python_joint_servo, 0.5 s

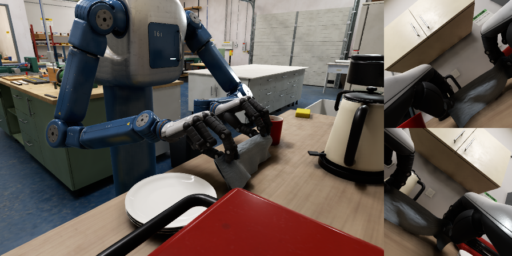R joints -12 20 -6 123 -29 -19 46, 695 -272 76, 84 3 -54, 54 2 84, 0, tips 25 58 175, 35 77 178, 9 73 176, -14 61 79, -31 59 72. L joints 35 23 -79 113 -55 -79 84, 684 -59 81, 85 -4 -53, -53 3 -85, 0, tips 22 -55 175, 33 -76 177, 9 -75 177, -14 -61 80, -31 -59 72. Torso joints 451. Camera 988 -747 344, -62 71 -32, 75 66 0
right.servo_j([-0.212, 0.345, -0.103, 2.147, -0.515, -0.333, 0.797])
right.gripper.move(0.000)
right.move_thumb(0.025, 0.058, 0.175)
right.move_index(0.035, 0.077, 0.178)
right.move_middle(0.009, 0.073, 0.176)
right.move_ring(-0.014, 0.061, 0.079)
right.move_little(-0.031, 0.059, 0.072)
left.servo_j([0.602, 0.395, -1.374, 1.977, -0.965, -1.371, 1.463])
left.gripper.move(0.000)
left.move_thumb(0.022, -0.055, 0.175)
left.move_index(0.033, -0.076, 0.177)
left.move_middle(0.009, -0.075, 0.177)
left.move_ring(-0.014, -0.061, 0.080)
left.move_little(-0.031, -0.059, 0.072)
torso.move(0.451)

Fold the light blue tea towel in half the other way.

right.servo_j([-0.336, 0.306, -0.073, 2.178, -0.557, -0.276, 0.798])
right.move_thumb(0.025, 0.085, 0.163)
right.move_index(0.030, 0.060, 0.171)
right.move_middle(0.008, 0.062, 0.170)
right.move_ring(-0.014, 0.061, 0.080)
left.servo_j([0.535, 0.408, -1.419, 2.016, -0.986, -1.418, 1.459])
left.move_thumb(0.025, -0.082, 0.164)
left.move_index(0.030, -0.062, 0.172)
left.move_middle(0.008, -0.062, 0.170)
left.move_ring(-0.014, -0.062, 0.079)
left.move_little(-0.030, -0.059, 0.072)
